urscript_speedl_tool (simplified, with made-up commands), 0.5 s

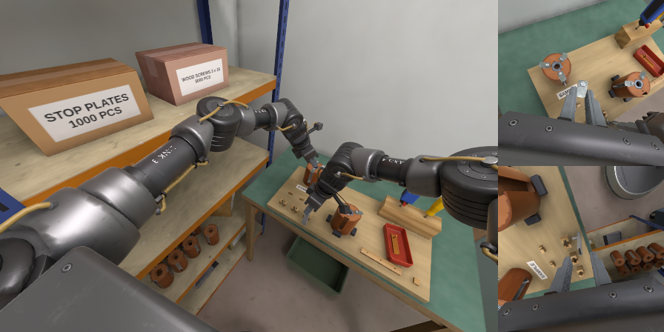R 234 596 417, -12 98 12, -69 0 -72, 32. L 263 498 577, 55 82 12, 22 0 -97, 15. Base. Camera 739, 0 67 74, 100 0 0

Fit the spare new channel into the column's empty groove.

right: speedl(in_tool([0.010, -0.001, 0.052, 0.00, 0.00, 0.00]), a=5)
right: rq_move(255)
left: speedl(in_tool([0.000, 0.000, 0.000, 0.00, 0.00, 0.00]), a=5)
left: rq_move(255)
set_base([0.000, 0.000, 0.000])
